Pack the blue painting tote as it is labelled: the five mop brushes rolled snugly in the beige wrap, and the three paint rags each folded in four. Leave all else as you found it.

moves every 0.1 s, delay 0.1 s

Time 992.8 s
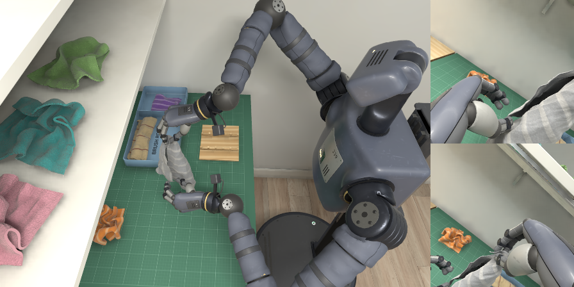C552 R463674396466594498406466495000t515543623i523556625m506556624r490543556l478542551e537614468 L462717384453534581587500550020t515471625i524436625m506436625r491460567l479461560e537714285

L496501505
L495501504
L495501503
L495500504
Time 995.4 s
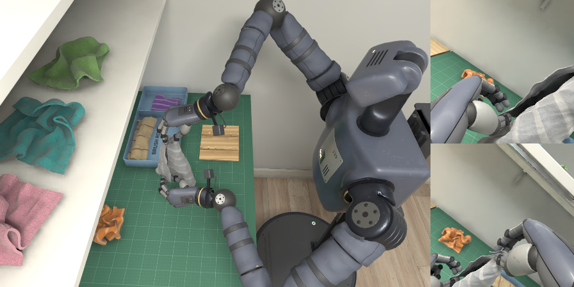C552 R463674396466594498406466495000t515543623i523556625m506556624r490543556l478542551e537614468 L457718389453534581587500550007t515464624i524441625m506442625r490460566l479461560e533714290

L501500501t500496500i500505500m500506499
Lt500496500i500506500m500506500
Lt500496500i500505500m500505500
Lt500496500i500506500m500505500
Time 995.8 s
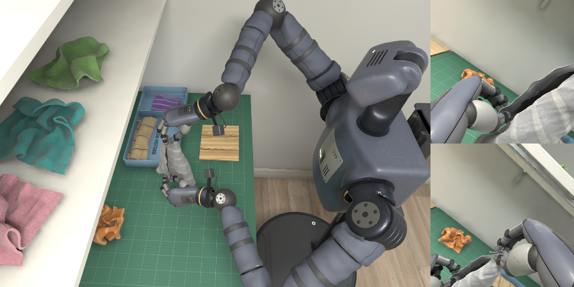C552 R463674396466594498406466495000t515543623i523556625m506556624r490543556l478542551e537614468 L458718389453534581587500550000t515461624i524446626m506448626r490460566l479461560e533715290

Lt500494500i500506499m500505499
Lt500493500m500505499
Lt500493498i499503499m500504498r500500499l500500499
Lt501487496i498506498m499508496r500500498l500500498
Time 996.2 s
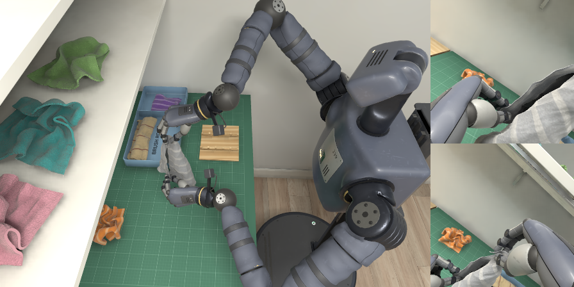C552 R463674396466594498406466495000t515543623i523556625m506556624r490543556l478542551e537614468 L458718389453534581587500550000t515461626i525449626m507449627r490460566l479461560e533715290

Lt501480493i497510496m498511494r500500497l501500497
Lr500500497
Lm499510495r500500497l501499497
Lr500500497
